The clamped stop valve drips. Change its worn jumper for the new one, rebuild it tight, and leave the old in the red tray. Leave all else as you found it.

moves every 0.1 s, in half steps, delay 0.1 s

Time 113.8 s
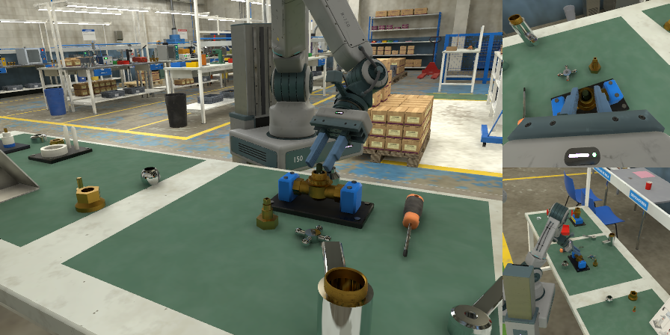C519 R529560420447564445428500569030e521452487

R500500500500500500470
hold
hold
hold
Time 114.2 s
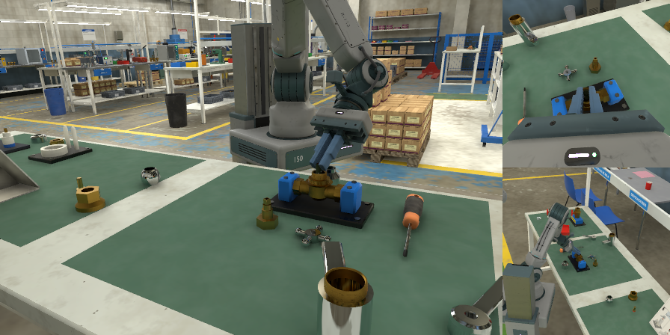C519 R529560420447564445428500569010e521452487

R500496500
R500478500
R504458499
R520452487502496500500e503482530
R541462472502490500500e502494510
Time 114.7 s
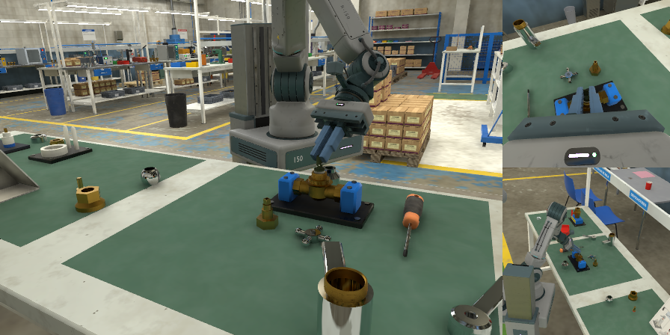C519 R531553419448565445427500569010e522448492

R565482452503484497500e506512480
R587500441505480497500e510526457
R596510437505478497500e514534443
R598512434503476497500e518538443
